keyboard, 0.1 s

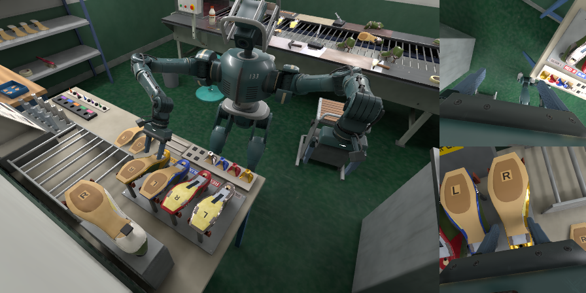R -259 663 585, -27 85 -45, -85 1 52, 59. L 336 493 402, 0 100 0, -94 0 35, 110. Base. Camera 1620, 2 72 69, 100 -3 0

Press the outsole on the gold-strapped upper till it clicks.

R> a3 r3 s4 i1
